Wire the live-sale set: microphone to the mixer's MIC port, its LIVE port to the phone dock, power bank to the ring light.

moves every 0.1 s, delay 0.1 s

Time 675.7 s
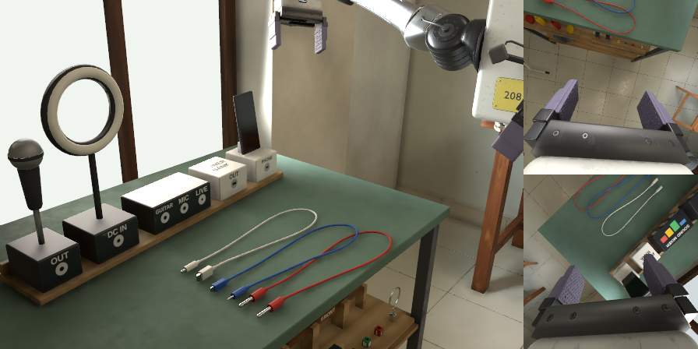C522 R521545536501590456405487471094e558513629 L598566437463590524564505577094e682552388

hold
B500500498
B500499493
B500498485
B500497477
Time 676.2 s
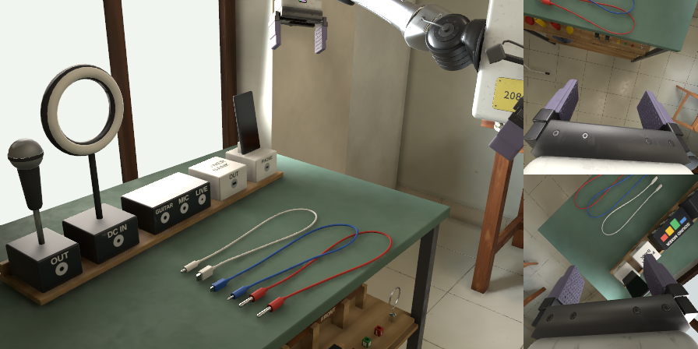C522 R521545538501590456405487472094e559513630 L597566438464590525564505576094e680552388

B500496470
B500496463
B500495456
B501494450
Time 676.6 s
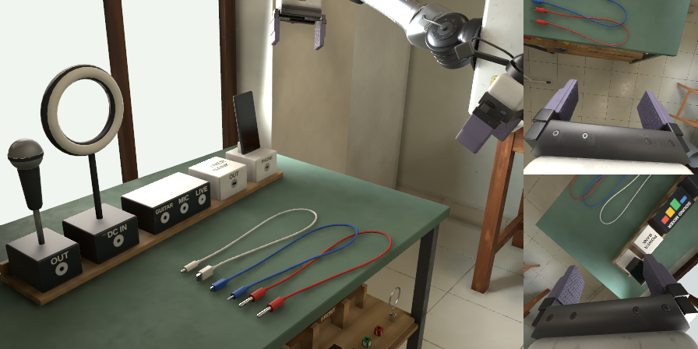C522 R522545554496590456403487482094e567513640 L587566447466590528572505569094e667552388

B502492444
B501491438
B501491433
B503491429
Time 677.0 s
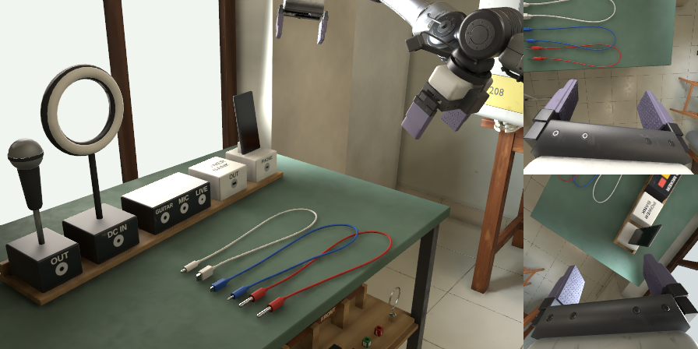C522 R526544580488590457401487500094e585513656 L571566463472590534583505556094e641552392

B504490426
B504489423
B505489420
B506489418
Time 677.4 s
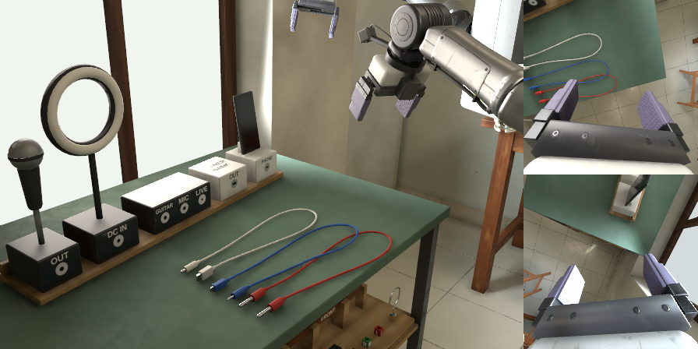C522 R537545612479590461403487522094e611513673 L554566488480590539593505535094e607552402

B506489417
B507490416
B508491417
B508491418
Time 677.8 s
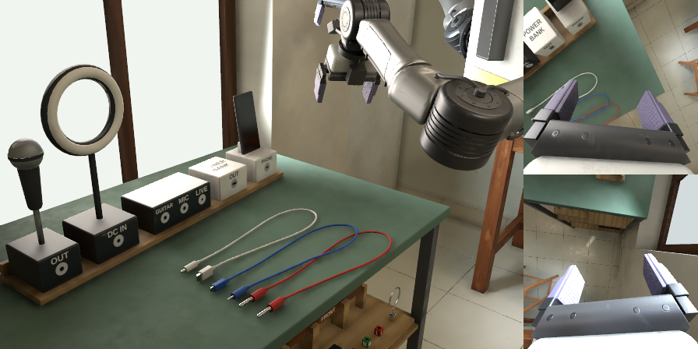C522 R557544643470590468412487546094e643513683 L542566519491590543599505511094e572552422

B509491420
B509492422
B509493425
B509495428
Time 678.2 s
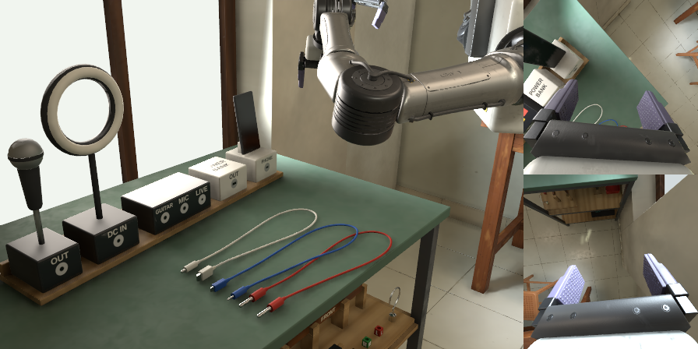C522 R581544667463590476426487565094e675513685 L537566550502590544599505486094e543552449

B508496433
B507496438
B507497443
B506498449
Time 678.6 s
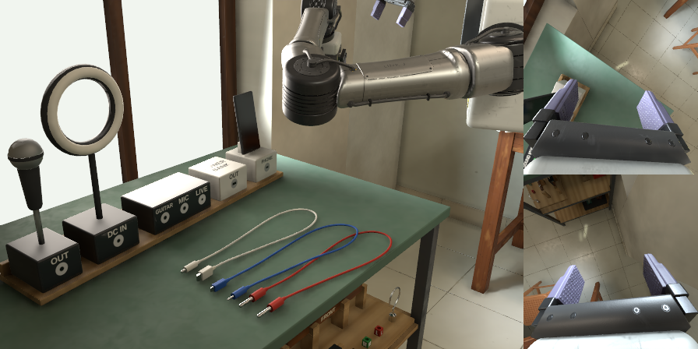C522 R604545680459590484440487579094e701513679 L538566574510590543594505467094e523552475

B505498455
B505498462
B504499468
B503499476
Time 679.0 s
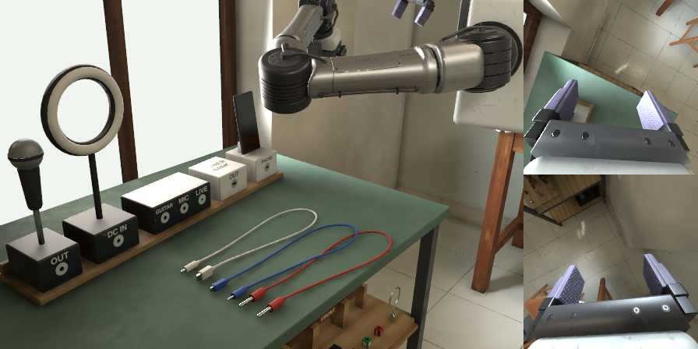C522 R621545686457590489451487586094e718513671 L541566589516590541589505455094e513552495

B502499483
B501500491
hold
hold
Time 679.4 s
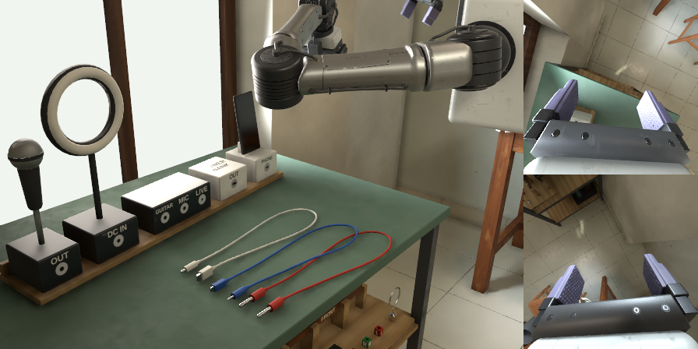C522 R626544687457590491455487588094e724513667 L543566594518590540587505451094e509552503

hold
hold
hold
L500500499
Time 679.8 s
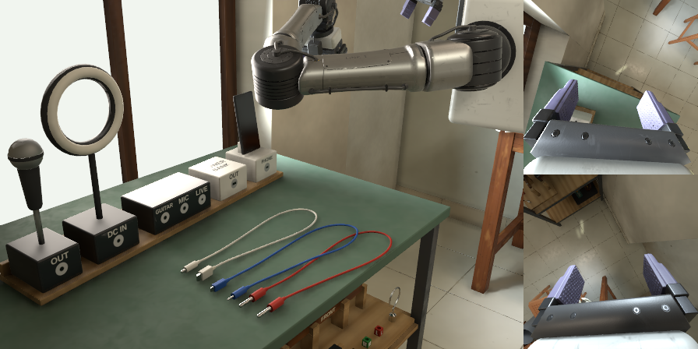C522 R626545687457590491455487588094e724513668 L543566594517590540587505451094e509552503

L500499498501501498500
L501499496502502496500e500497491
L502498493503503494500e500494485
L502496490504503492500e500493478
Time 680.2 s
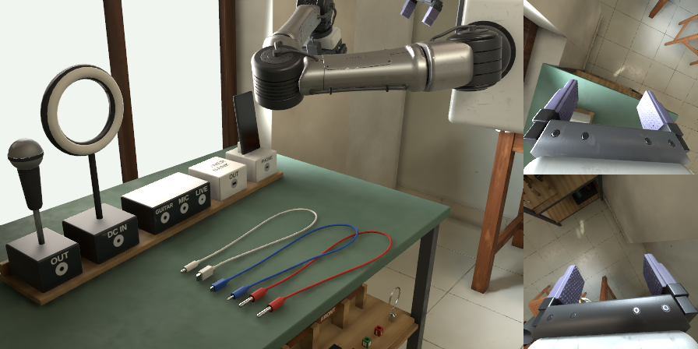C522 R626545687457590491455487588094e724513668 L543565593522588542586503450094e509552501

L502494489506503490500e501493474
L502490488509503488500e503494471
Re500500500 L501487486511502486500e504493466
L499484485513499485500e507492462
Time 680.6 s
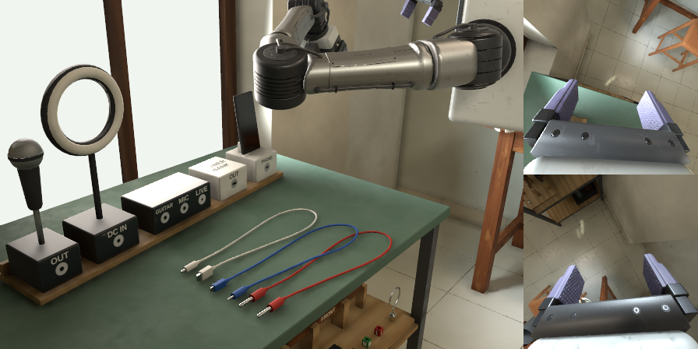C522 R626544687457590491455487588094e724513668 L544562588537578550584495446094e510549490

Re500503500 L496479484515497484500e509492458
L492474484518494483500e512490455
L485471483520490483500e516493452
L477465481522485484500e520493451
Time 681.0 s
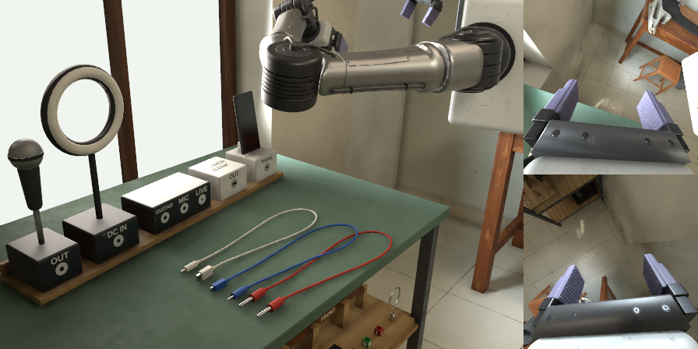C522 R626545687457590491455487588094e724514668 L541552581550553569585487449094e514546472

Re500497500 L469464479523481485500e525493450
Re499500500 L460466475523476486500e529495451
L451467468522471487500e534496451
L444472460520467487500e537498453
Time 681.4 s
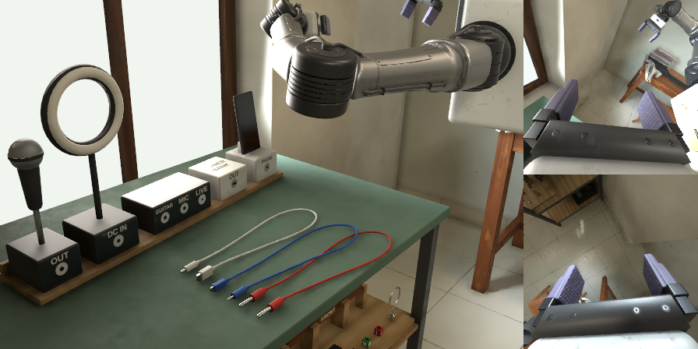C522 R626545687457590491455487588094e724513667 L526537571530515594594481473094e524543450

L440478451518463488500e541501455
L438487442514461489500e542503458
L440498433510460488500
L445508425507460487500e545503465
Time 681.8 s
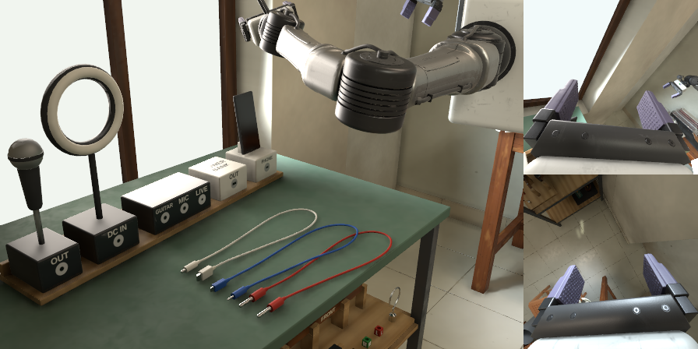C522 R626545687457590491455487588094e724513667 L500529548476491597592466520094e541543431

Re500500500 L454517420504460486500e546507470
L464526419500462484500e545509475
L476533421498466482500e543508479
L487538425497470481500e541510484
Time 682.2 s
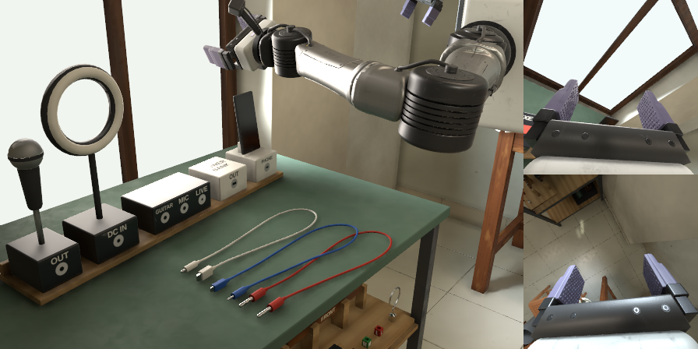C522 R626545687457590491455487588094e724513667 L481538513425499566557447563094e561545417

L496540431496474481500e539512486
L504540440496478482500e534508490
L510538449497482482500e531508492
L513533458497486484500e526508495
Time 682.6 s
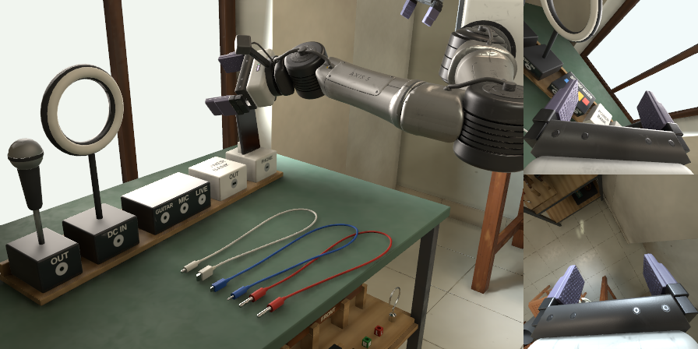C522 R626545687457590491455487588094e724513667 L481555484410525534514442580094e579549411

L514528467497489486500e522506496
L512522476498492489500e516505498
L509516484499494492500e510503499
L506509491500497495500e506503500
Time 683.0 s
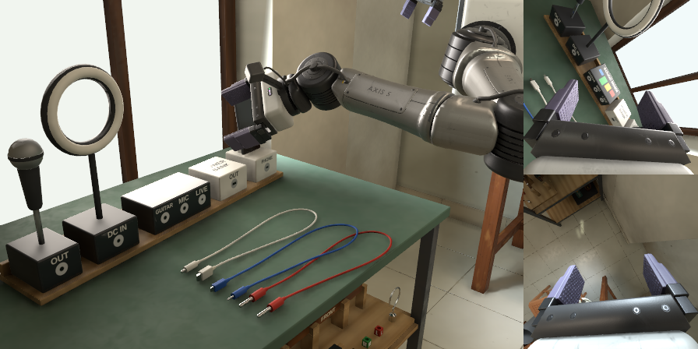C522 R626545687457590491455487588094e724513667 L486566471412542521492444582094e589553409

L503503497500499498500e504501499
L500500499
hold
hold
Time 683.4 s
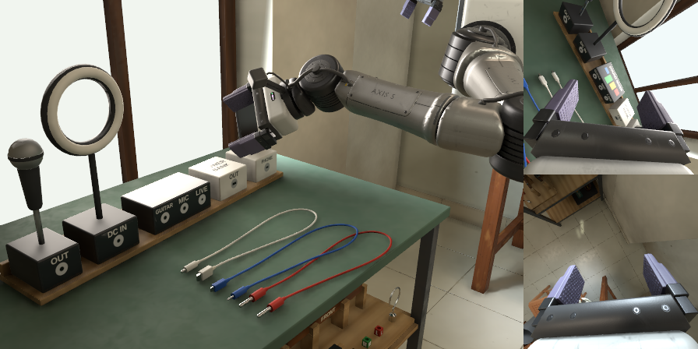C522 R626545687457590491455487588094e724513667 L487568469413546518487444582094e591553409

L501505497499498498460
L503512492497496496460
L506521486495494494460
L508529480493491492500e505500499
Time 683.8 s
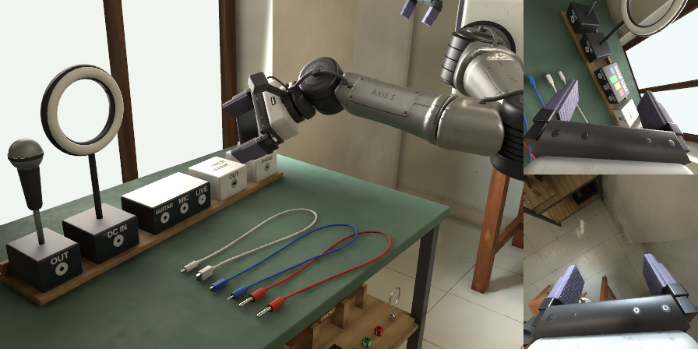C522 R626545687457590491455487588094e724513667 L488571467414550513482447583094e591552409

L509533476492489490460e502500500
L510535475492489489460e499497501
L510536475492489489460e498495500
L510535475491488489460e495497500
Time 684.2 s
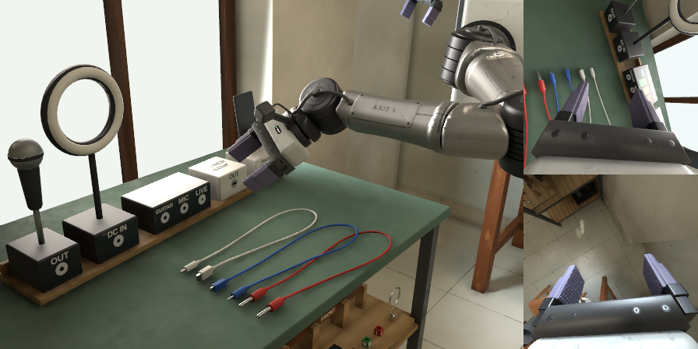C522 R626545687457590491455487588094e724513667 L492586456422563493462461584061e592552409

L510536474491488488466e491496501
L511536474492488488500e489495502
L511535475492488489500e489495501
L511534476492489489500e487497502
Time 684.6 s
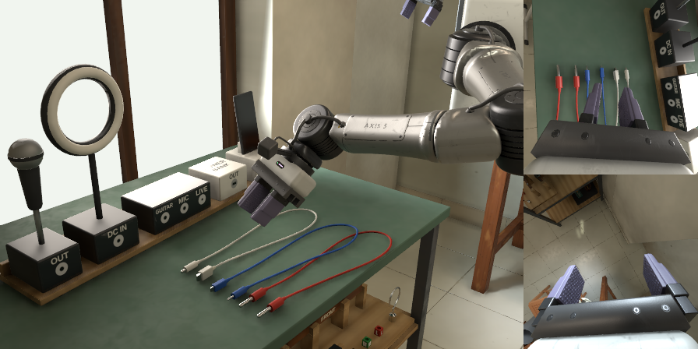C522 R626544687457590491455487588094e724513667 L497602445437573472442480579025e589550409

L510532477492490490500e487499502
L509527480493491492500
L507520486495494494500
L504512491497496496500
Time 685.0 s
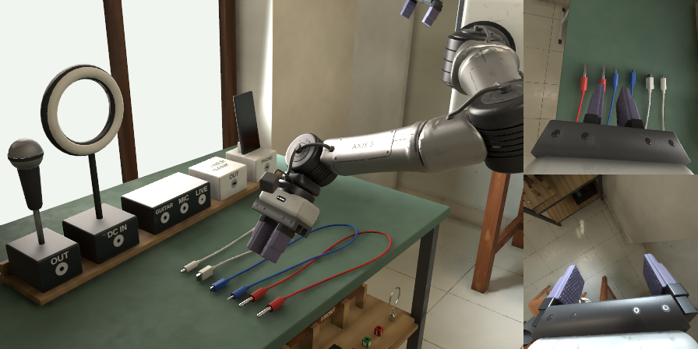C522 R626545687457590491455487588094e724513667 L501615436452576456430497571022e584549410

L502506496
hold
hold
hold
L498505499
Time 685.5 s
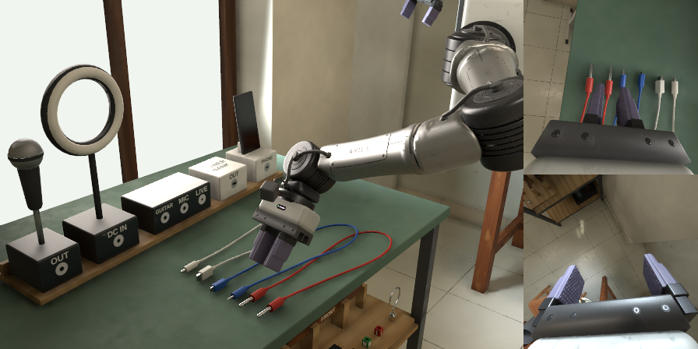C522 R626545687457590491455487588094e724513667 L502617434455576453428500569022e582548410

L497511498501499500500
L495518497
L495521497500499500500e487504504
L496518498500499499500
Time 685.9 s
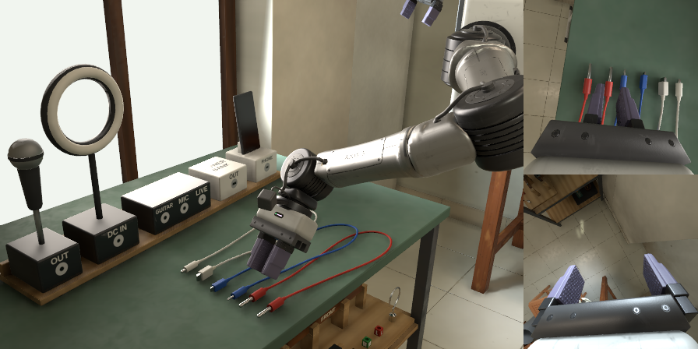C522 R626545687457590491455487588094e724513667 L500622433456577454427500569022e579548411

L499513499
L500510500
L500507500
hold
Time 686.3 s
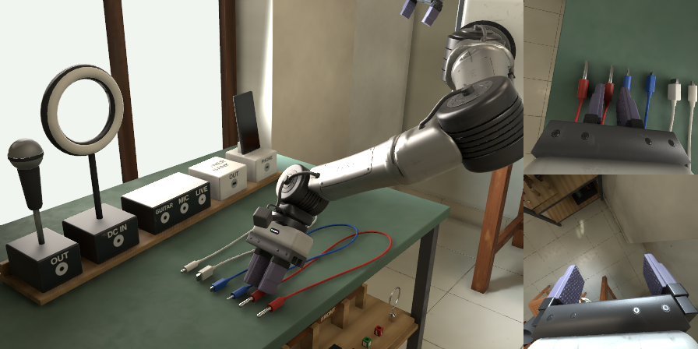C522 R626545687457590491455487588094e724513667 L499628433457577453427500568022e575549412

L500502500500500500478
hold
hold
hold
hold
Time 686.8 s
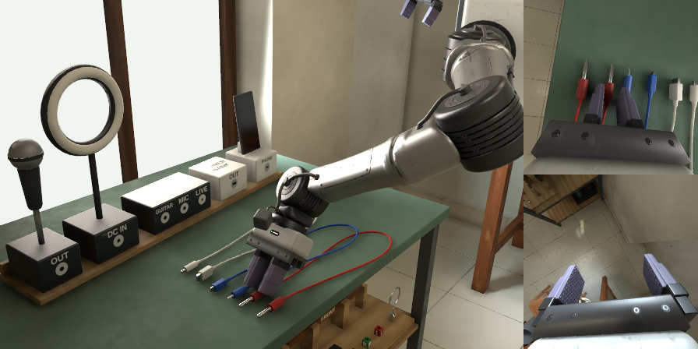C522 R626545687457590491455487588094e724513667 L499628433457577453427500568022e574549412

hold
hold
hold
L501498499
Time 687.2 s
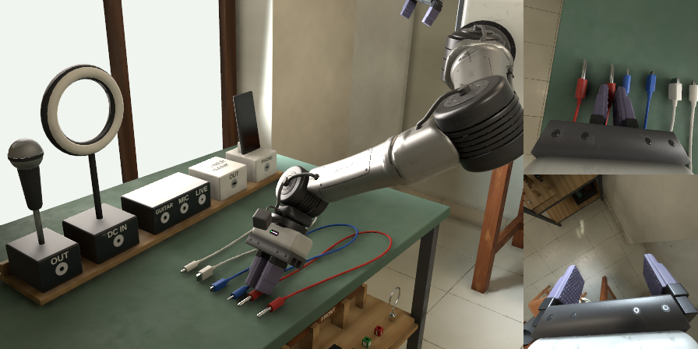C522 R626545687457590491455487588094e724513667 L499628433457577453427500568012e574549412

L502493499500501500500
L502482499499505500500
L501474499497509500500e521498494
L499475504496513500500
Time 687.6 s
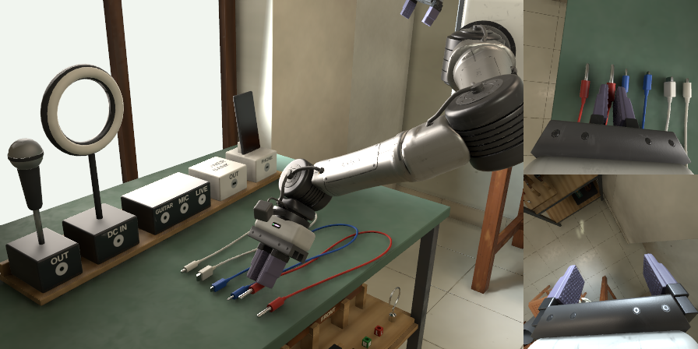C522 R626545687457590491455487588094e724513667 L500623433455577455430501572012e577549411

L497481510496516500500
L493489518495517500500
L490495524495518500500
L489497526495518499500e489500503
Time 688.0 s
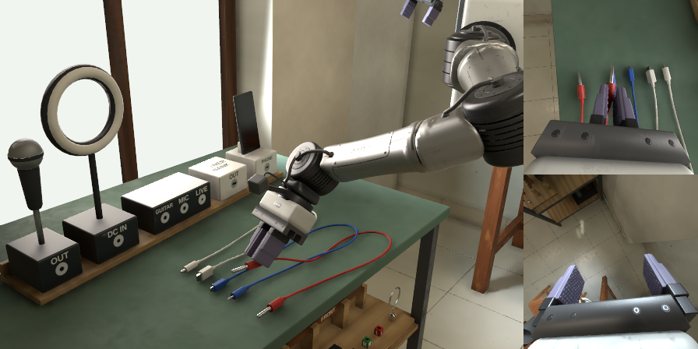C522 R626545687457590491455487588094e724513667 L498616438445574461449507586012e582547410

L489497525495517499500
L489498526495518500500
L489499526496518500500
L489498525496518500500
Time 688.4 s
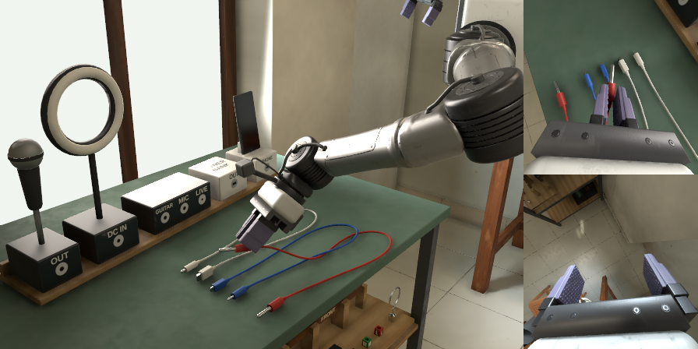C522 R626545687457590491455487588094e724513667 L493615449436572472474514596012e576546412

L490497525495517499500
L490498525495517499500
L490498525495517500500e488502505
L489498526495518500500e487502505
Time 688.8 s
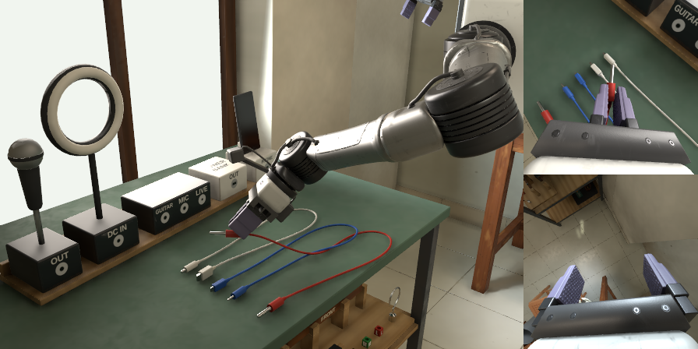C522 R626545687457590491455487588094e724513667 L489614459432571483497520598012e570545413

L490498527495518500500e487501505
L490498526496518499500
L490498525496517499500
L490499525495517500500
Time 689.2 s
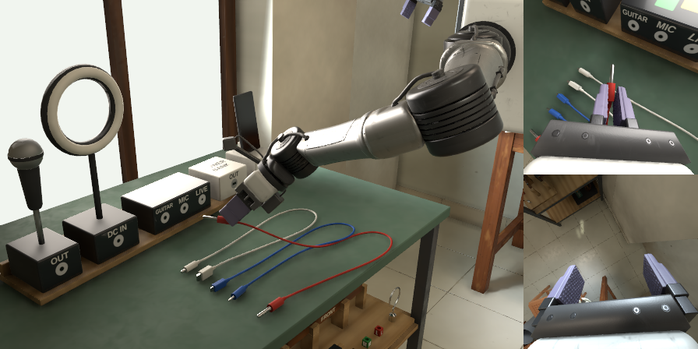C522 R626545687457590491455487588094e724513667 L484613472429571498526528592012e565546416

L489501524495518500500
L486506522495518500500
L485511519496516500500
L484511516497513500500
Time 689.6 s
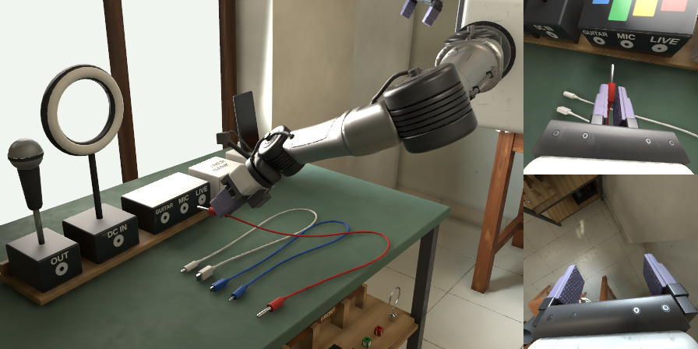C522 R626545687457590491455487588094e724513667 L479615482431571511549535580012e558546419

L485510514497510499500
L489507509498506499500
L494502505499503500500
L498500501
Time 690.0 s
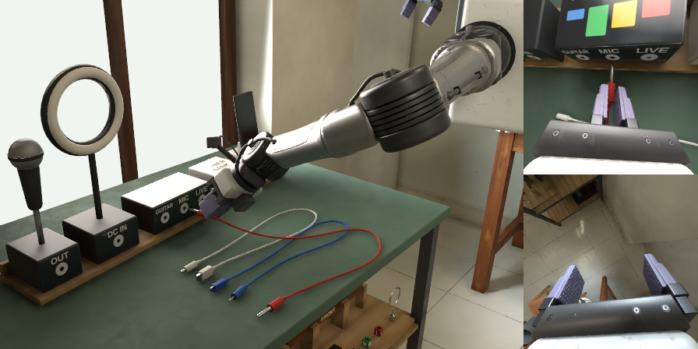C522 R626545687457590491455487588094e724513667 L473619487433572518559537572012e551547424

L500500500
hold
hold
L498501500
L496501500499501499500
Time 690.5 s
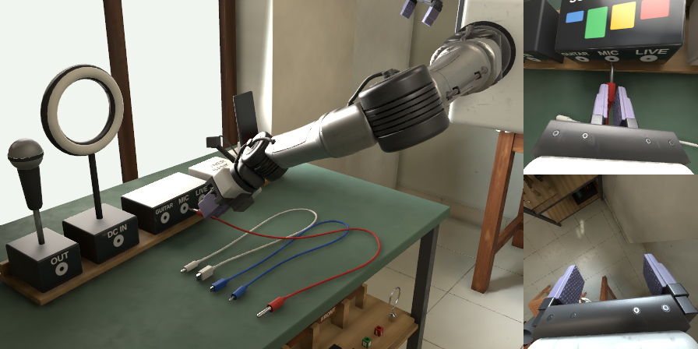C522 R626545687457590491455487588094e724513667 L473619487433572518559537571012e550547424

L495501501
L495500503
L496500503
L496500503
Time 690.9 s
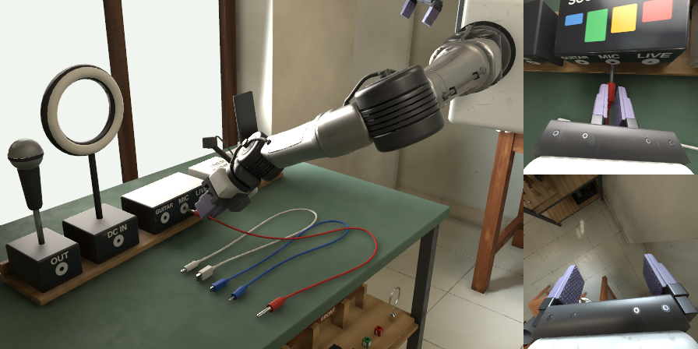C522 R626545687457590491455487588094e724513667 L471619488434573518560537571012e549548425

L494500504
L491499506
L490499508
L491499509501501501500
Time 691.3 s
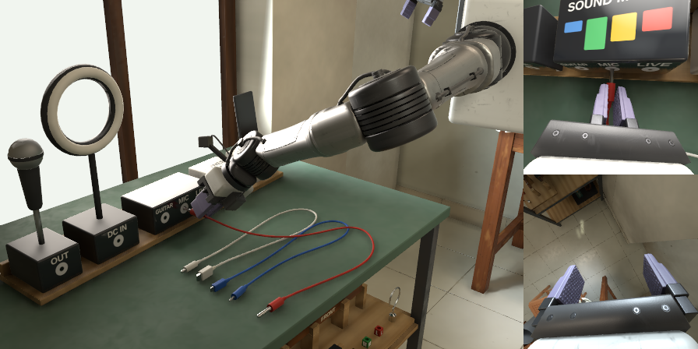C522 R626545687457590491455487588094e724513667 L469619489434573518560537571012e546548427

L489498511
L489497512
L490497511502502502500
L491498510502502502500
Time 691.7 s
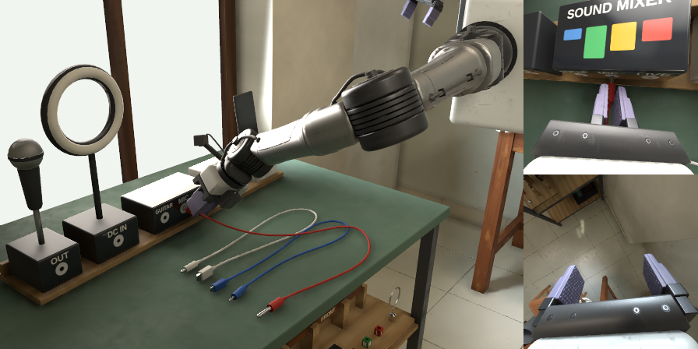C522 R627545686457590491454487588094e724513668 L466619491434573517560537571012e544549429

hold
hold
L493499509495502506500
L495501509489502510500
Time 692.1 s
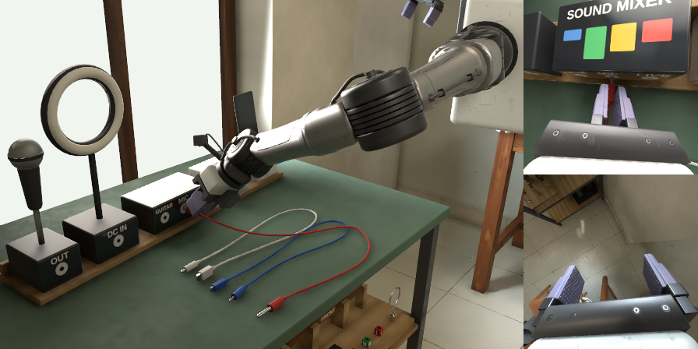C522 R627545686457590491455487588094e724513667 L466619491434573517560539570012e544549429

L495501509487502512500
L495501509486502512500
L495501509486502512500
L494501508489502511500e488501510
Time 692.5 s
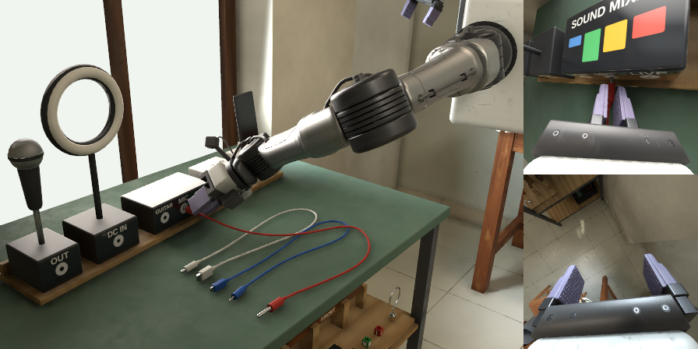C522 R627545687457590491455487588094e724513667 L466619492424565503553559561012e541550431

L494500508499502503500e495499505
L494500507509502494500
L494500507514502490500
L494500507515502490500
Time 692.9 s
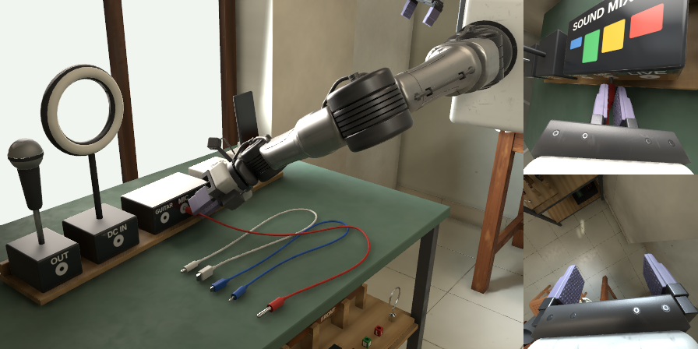C522 R627545687457590491455487588094e724513667 L466620492423563502552561559012e540550432

L495500507516502490500
L495500507516502490500
L495500507516501490500
L495500507515501490500
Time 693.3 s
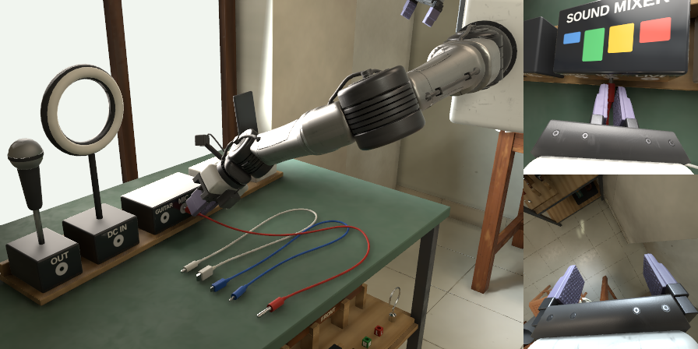C522 R627545686457590491455487588094e724513667 L466619492434573517561538570012e543548429

L495500507515501490500
L496500507516501490500
L496500507515501491500
L496500507514501492500
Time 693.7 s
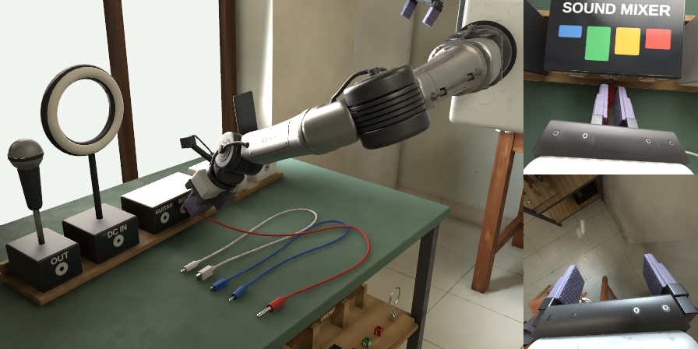C522 R626545687457590491455487588094e724513667 L466619492447578533565513575012e545548428

L496500507507500497500
L496501507496500505500
L496501507489500510500
L497501507488501511500
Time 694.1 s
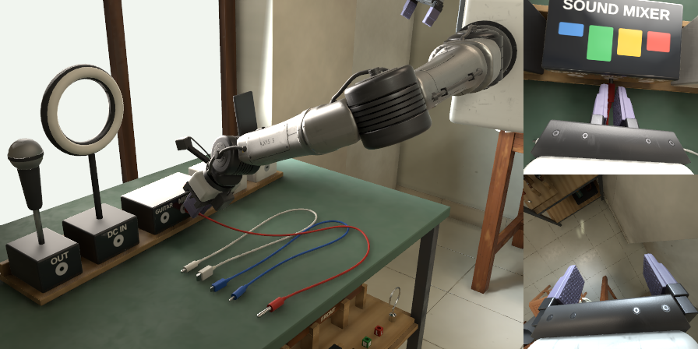C522 R627545687457590491455487588094e724513667 L466619492447578534565511576012e545548428

L497501507488502511500
Re500500499 L497501507488502511500e492499507
L497500507491501508500
L496500507495501505500
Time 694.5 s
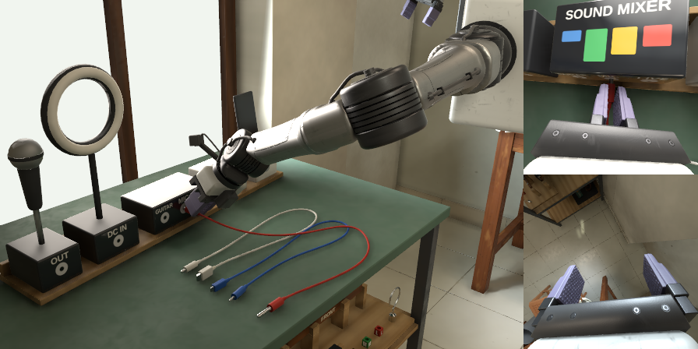C522 R626545687457590491455487588094e724513667 L466619492436574520561533572012e544548429

hold
hold
L496500507500502501500
L495500507495502505500
L495501508489502509500
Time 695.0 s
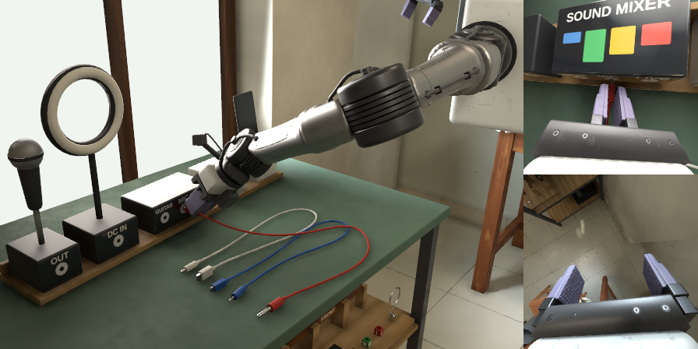C522 R627545687457590491455487588094e724513667 L466619492434573517560538570012e543548429

L495501509486502511500
L495501509486502512500
L495501508486502512500
L495501508488502510500
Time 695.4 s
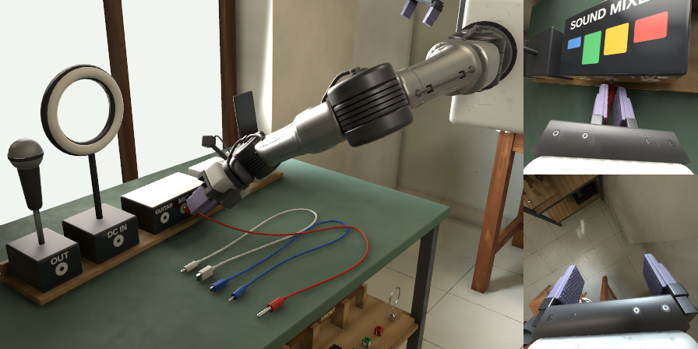C522 R627545687457590491455487588094e724513667 L466619492424565503553559561012e539548433

L495500508498503502500
L494500507509503494500
L494500507514502490500
L495500507515502490500
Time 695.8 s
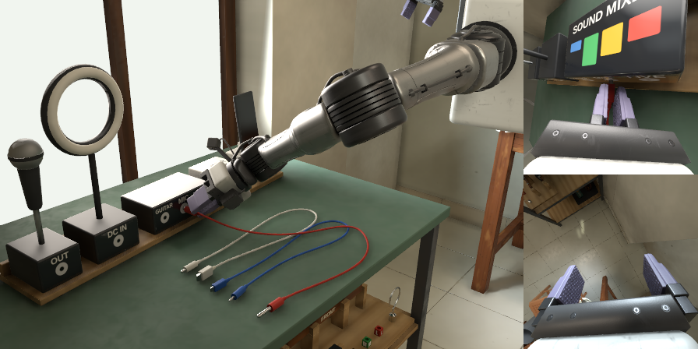C522 R627545686457590491455487588094e724513667 L465620492422562500551564557012e538549433

L495500507516502490500
L495500507516501490500
L495500507516501490500
L495500507516501490500
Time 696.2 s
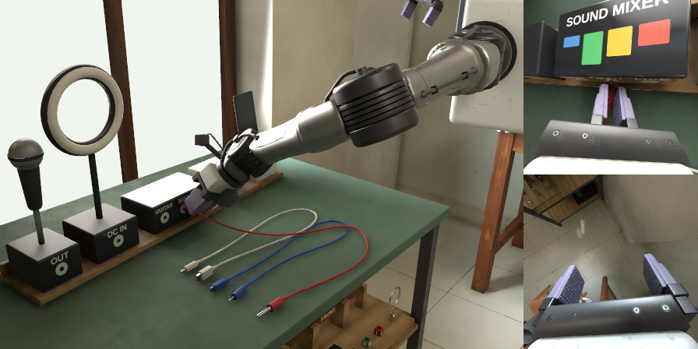C522 R627545686457590491455487588094e724513667 L465619492433573515560542568012e542548430

L495500507516501490500
L495500507515501491500
L495500507511501494500
L495500507508501496500
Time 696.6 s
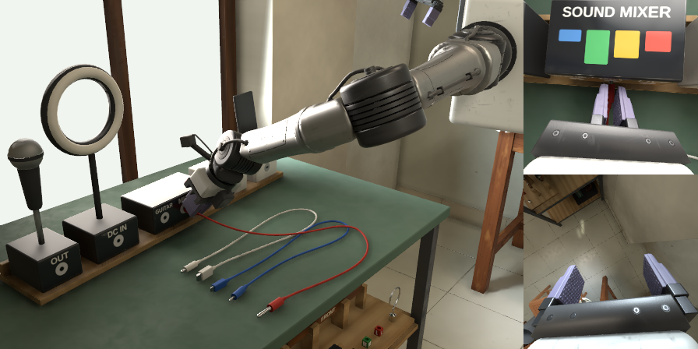C522 R626545686457590491455487588094e724513667 L465619492445578531565516574012e544547429

L496500507506501497500
L496501509506501498500e495497503
L496501510506501498500e493496504
Re500503501 L496501509506501498500e492491506
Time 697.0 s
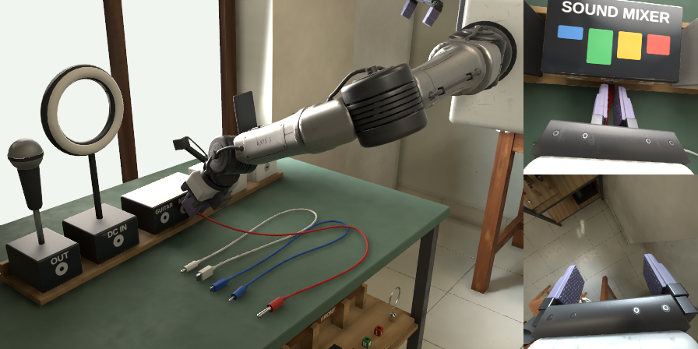C522 R626545686457590491455487588094e724513667 L465619492450578538566506575012e544547428

L496501508500501502500e494493504
L496501507493501507500
L496501508489501510500
L496501508488501511500
